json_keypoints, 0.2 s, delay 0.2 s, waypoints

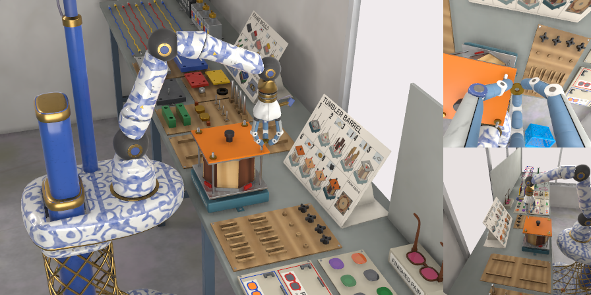R 484 -78 249, 0 -1 -100, -31 -95 1, 18, tips 0 -17 146, 15 8 146, -15 9 146. Base. Camera -224 -1748 1349, 27 80 -53, 95 -32 0
{"arm": {"points": [484.4, -76.7, 369.4, 490.3, -59.6, 249.3, 478.6, -95.8, 249.6], "thumb": [0.0, -17.3, 145.9], "index": [14.5, 7.7, 146.1], "middle": [-15.2, 8.5, 146.2]}, "base": [0.0, 0.0, 0.000]}

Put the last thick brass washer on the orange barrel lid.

{"arm": {"points": [481.0, -52.8, 355.4, 484.7, -41.6, 235.4, 476.9, -63.6, 235.4], "thumb": [0.0, -11.1, 143.5], "index": [4.6, 2.9, 141.5], "middle": [-4.8, 3.1, 141.5]}, "base": [0.0, 0.1, 0.000]}
